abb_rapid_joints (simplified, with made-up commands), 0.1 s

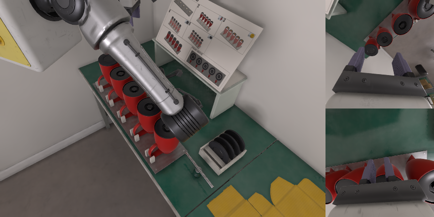R joints -17 51 -32 120 5 -68 87, 290 -339 992, 39 -17 -91, -54 -84 -7, 24. L joints 94 -2 -107 94 94 -72 -169, 422 -119 1252, 0 0 -100, -99 -12 0, 71. Torso joints 644. Base. Camera -322 -588 1691, 58 25 -78, 40 -92 0
T_ROB_R: MoveAbsJ [-16.7,51.2,-32.3,120.4,4.5,-67.9,86.7], v10, fine, tool0;
T_ROB_R: g_MoveTo 23.7;
T_ROB_L: MoveAbsJ [94.4,-1.7,-107.2,93.6,93.5,-72.4,-168.9], v10, fine, tool0;
T_ROB_L: g_MoveTo 71.0;
Set_torso [643.6];
Set_base [0.0,0.0,0.0];

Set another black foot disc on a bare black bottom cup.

T_ROB_R: MoveAbsJ [-24.1,54.6,-22.5,116.7,13.7,-64.0,98.0], v400, fine, tool0;
T_ROB_L: MoveAbsJ [94.4,-1.7,-107.2,93.6,93.6,-72.5,-168.9], v10, fine, tool0;
